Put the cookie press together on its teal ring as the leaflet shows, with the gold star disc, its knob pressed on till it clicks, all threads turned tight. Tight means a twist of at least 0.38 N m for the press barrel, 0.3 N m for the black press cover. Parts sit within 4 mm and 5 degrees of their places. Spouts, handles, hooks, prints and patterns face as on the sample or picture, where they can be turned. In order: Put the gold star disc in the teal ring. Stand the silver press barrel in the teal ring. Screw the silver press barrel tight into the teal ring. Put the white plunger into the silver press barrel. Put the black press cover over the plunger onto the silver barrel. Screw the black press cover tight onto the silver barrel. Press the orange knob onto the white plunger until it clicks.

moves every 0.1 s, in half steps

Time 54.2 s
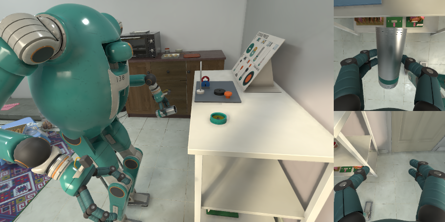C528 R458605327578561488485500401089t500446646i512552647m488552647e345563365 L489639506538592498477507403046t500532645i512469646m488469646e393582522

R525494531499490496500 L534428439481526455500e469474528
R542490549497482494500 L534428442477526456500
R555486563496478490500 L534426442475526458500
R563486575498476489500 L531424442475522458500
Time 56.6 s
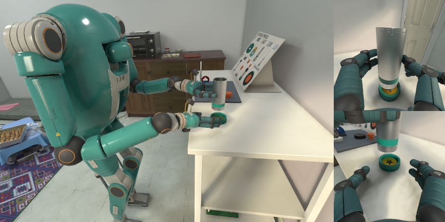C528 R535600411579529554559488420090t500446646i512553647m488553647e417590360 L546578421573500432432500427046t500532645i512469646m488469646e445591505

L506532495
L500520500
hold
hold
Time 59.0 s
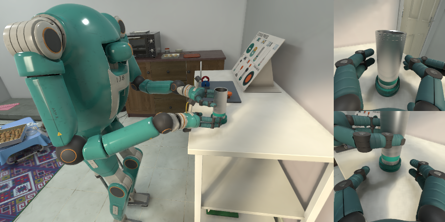C528 R535600411579529554559488420090t500446646i512553647m488553647e417590361 L546586419567508426426500433072t500545645i512457646m488457646e451589511

L503466500526536520500i500497500m500497500
L503466500530538521500
R503502500 L501468499533538519500
R512508508 L504466499536536516500
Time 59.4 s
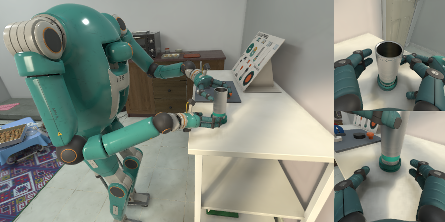C528 R535600411579529554559488420090t500446646i512553647m488553647e417590361 L546579419542534416410500456076t500547645i512454646m488454646e475574525

R525512515 L504468499539534516500
R533514521 L503470497540534515500
R533514521 L502472496543532512500
R530512521 L502472496546530509500
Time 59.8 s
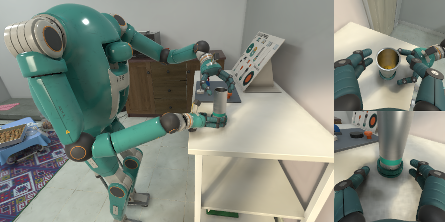C528 R542603415579529554559488420090t500446646i512553647m488553647e424590364 L547574420516562424402500479076t500547645i512454646m488454646e495554523

R527510518 L502474496548528508500
R523508517 L502476493548528505500
R521506514t500504500i500497500m500497500 L502478493551526502500
R512504508t500511500i500489500m500489500 L500480494552524498500
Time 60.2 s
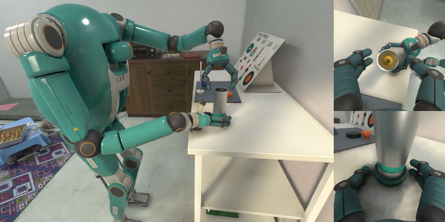C528 R547605419579529554559488420089t500447646i512553647m488553647e429589367 L547569419500587450400500501076t500547645i512454646m488454646e508536510

L499480493551524497500
Rt500503500i500498500m500498500 L499480493551524494500
Rt500515498i500490499m500490499 L499482493550524492500
Rt500529494i500479497m500479497 L500492494540520493500
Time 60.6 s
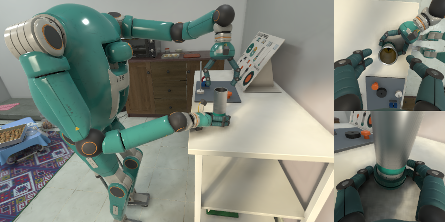C528 R548605419579529554559488420071t500456646i512544647m488545647e430589367 L547565419497599487402500519076t500547645i512454646m488454646e513521491

Rt500537490i500471495m500471495 L499500496527514494500
Rt500529492i500480496m500475496 L499504499514506495500
Ri500482496m500472495
Rt500520496i500487498m500477497
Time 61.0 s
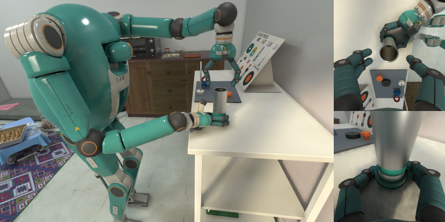C528 R548605419579529554559489420057t500464645i512534646m488543646e430589367 L547565419500600500403500525076t500547645i512454646m488454646e513517484

Rt500513498i500493499m500483498
Rt500506500i500498500m500488499
Rt500500501i500504501m500494500
L501502501500486500500
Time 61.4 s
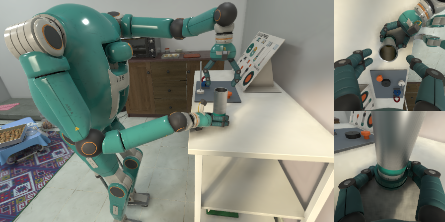C528 R547605419579529554559489420061t500462645i512536646m488543647e430589367 L547565419500600500403500525076t500547645i512454646m488454646e513517484

Rt500501500 L503508500501458501500
Ri500502500m500494500 L503514500500432503500t500497500i500502500m500502500
L504516502499412501500t500491500i500507500m500507500e499512501
L504518502500402500500t500496500i500503500m500503500e497512503
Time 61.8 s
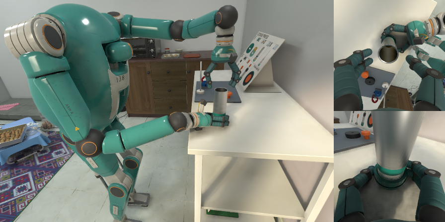C528 R547605419579529554559488420063t500460646i512537647m488543647e430589367 L548567419500600500402500478072t500545645i512456646m488456646e512520484

L503520503500400500500t500490500i500508500m500508500e497516500
L501520501499400501500t500503500i500499500m500499500e497520500
L501518501499398501500
L500520500501398501500
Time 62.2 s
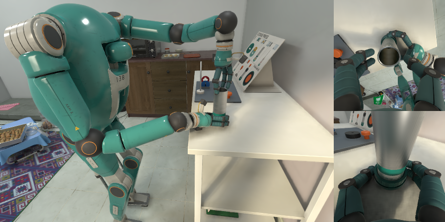C528 R547605419579529554559488420063t500460646i512537647m488543647e430589367 L548571419500600499445500417066t500542645i512459646m488459646e512524484

L500520500501400501500
L500518500500410500500
L500514500500428500500
L500508500499454501500
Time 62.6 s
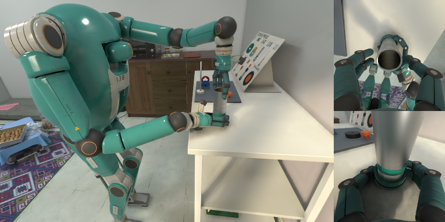C528 R547605419579529554559488420063t500460646i512537647m488543647e430589367 L548575419500600500508500400070t500544645i512457646m488457646e510528483

L501504499500480500500
hold
L500500500500500500500
hold
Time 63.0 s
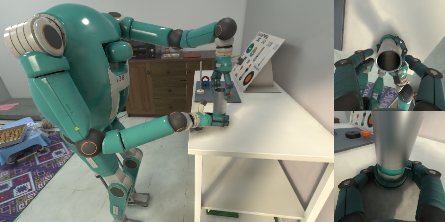C528 R547605419579529554559489420063t500460646i512538647m488543647e430589367 L548576419500600500517500401070t500544645i512457646m488457646e510529483

Rt500505500i500499500m500491500 Lt500495500i500505500m500505500
Rt500506499i500498499m500490499
Lt500495500i500505500m500505500
Ri500499500m500492499 Lt500497500
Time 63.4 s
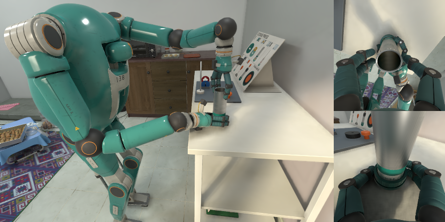C528 R547605419579529554559488420062t500461646i512536646m488542647e430589367 L548576419500600500517500401061t500540645i512461646m488461646e510529483

Rt500505500i500500501m500493500 Lt500489499i500508500m500508500
Rt500504500i500501501 Lt500497500i500503500m500503500
Rt500503500i500501500m500494500 Lt500488498i500510499m500510499
Lt500501500i500505500m500505500
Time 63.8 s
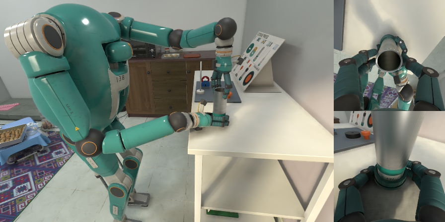C528 R547605419579529554559488420062t500461646i512537647m488543647e430589367 L548576419500600500517500401050t500534645i512467646m488467646e510529483

hold
Rm500493500 Lt500491499i500505500m500506500
Rt500504500i500499500 L501500499t500475493i500515496m500516496
Lt500464486i500525492m500525492
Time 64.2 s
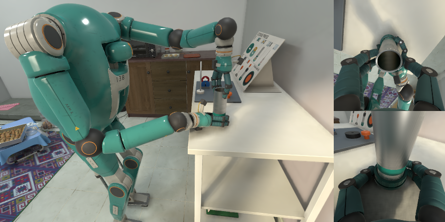C528 R547605419579529554559488420062t500461646i512537646m488543647e430589367 L548576419500600500517500401045t500531645i512469646m488469646e510529483

Rt500505499m500492499 L500500500500514500500t500465485i500526491m500527491
L500500500500540500500t500464485i500528491m500529491e504488504
L500500500500568500500t500465485
Rt500504500m500493500 L500502500499592499500
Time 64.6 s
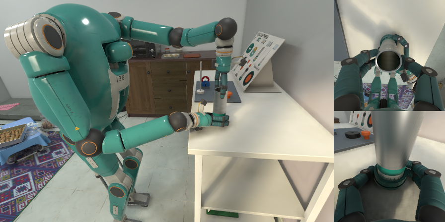C528 R548605419579529554559488420062t500461645i512537646m488543647e430589367 L548576419500600500479500402044t500530644i512470646m488469646e511527483

Rt500503500i500501500 L499502501500604497500
Rm500494500 L499504501500608497500
L499504501500608500500
Rt500504500m500493500 L499506501500608500500e504486504
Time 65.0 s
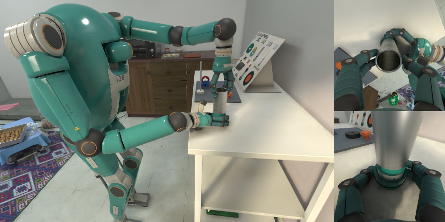C528 R547605419579529554559488420063t500460646i512537646m488543647e430589367 L548576419500600500415500448044t500530644i512470646m488469646e511526484

Rt500505500i500499500 L499506501500608500500
Rm500492500 L500506503499608499500
Rt500505499 L500508503500608497500
L500508503501608499500
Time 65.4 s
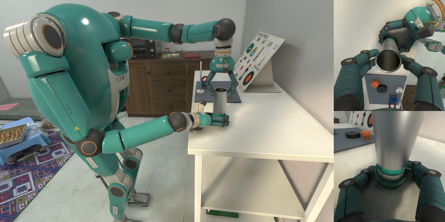C528 R547605419579529554559488420062t500461646i512537646m488543647e430589367 L547576420501600500404501527044t500530644i512469646m488469646e512523485

Rt500504499m500493499 L500510503501610499500
Rt500503500i500501500 L501510501500610500500e503492506
L503510503500608500500e504490504
Rm500493500 L503512503501608499500e501494504
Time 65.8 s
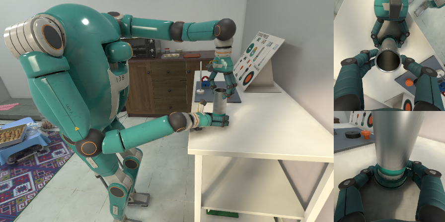C528 R547605419579529554559488420063t500461646i512538646m488543646e430589367 L547576420500600500455500589044t500530644i512469646m488469646e513521486

Ri500499500 L503510503500608497500
Rt500504499 L503510503500608500500
Rm500492500 L503510503500608500500
L501510501500608497500
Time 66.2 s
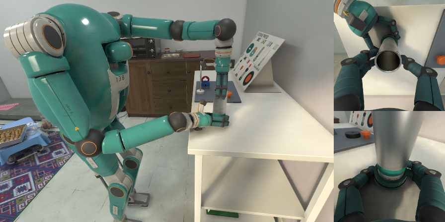C528 R547605419579529554559488420062t500461645i512537646m488543647e430589367 L548576420500600500534500594044t500530644i512469646m488469646e513519486

L503510500500608497500
Rm500493500 L503510500500608500500e501492499
L503510500500608500500
L503510500501608499500
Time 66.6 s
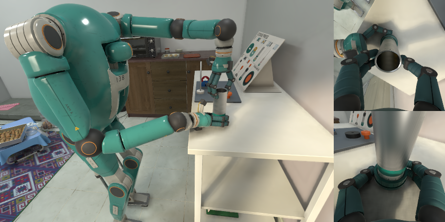C528 R547605419579529554559488420062t500461645i512537646m488543647e430589367 L548577420500600500592500539044t500530644i512469646m488469646e513518486

L501510499501608499500
L501510499501608499500
L501510499500608497500
L500510500500610497500e500494500
